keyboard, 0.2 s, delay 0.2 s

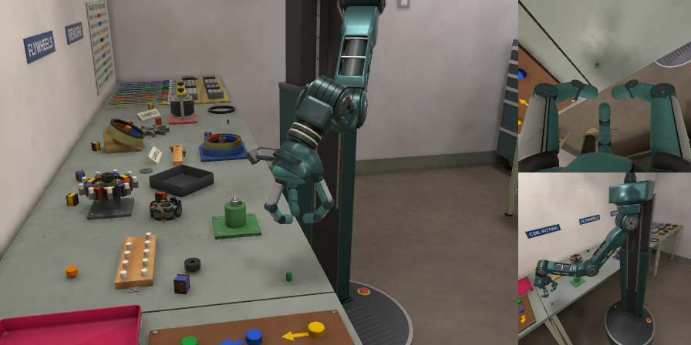R 64 417 869, 0 100 0, 81 0 58, 24, tips 0 -20 136, 17 10 136, -18 10 137. Base. Camera 1321, -1 34 94, 100 2 0

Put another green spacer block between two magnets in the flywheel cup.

> a5 f26 s5 q3
